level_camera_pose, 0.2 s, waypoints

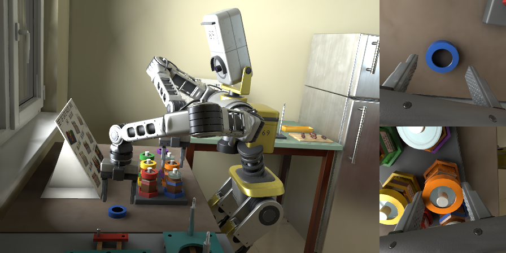R -21 440 1240, 1 100 0, 99 -1 13, 55. L -173 490 1013, 0 100 0, 100 0 5, 74. Base. Camera 544, 2 23 97, 99 -10 0
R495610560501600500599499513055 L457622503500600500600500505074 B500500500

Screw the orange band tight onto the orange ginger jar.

R495610560499600500592501461044 L457623503
